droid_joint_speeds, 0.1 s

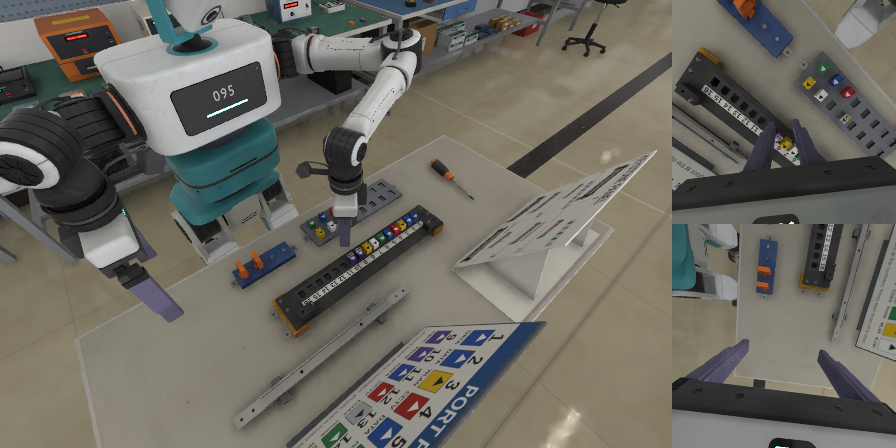R joints 121 67 -98 118 -70 102 -31, 365 -298 248, 0 0 -100, 99 -12 0, 128. L joints 99 24 -103 100 -83 80 119, 435 70 100, 0 1 -100, -69 72 0, 32. Torso joints 344. Base. Camera 750 -260 679, -47 45 -76, 70 71 -1

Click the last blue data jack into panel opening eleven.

[0.00, 0.00, 0.00, 0.00, 0.00, 0.00, 0.00, 0.00, -0.02, 0.23, 0.06, 0.47, -0.12, 0.03, -1.50, 0.75, 0.000, 0.000, 0.000, 0.00]
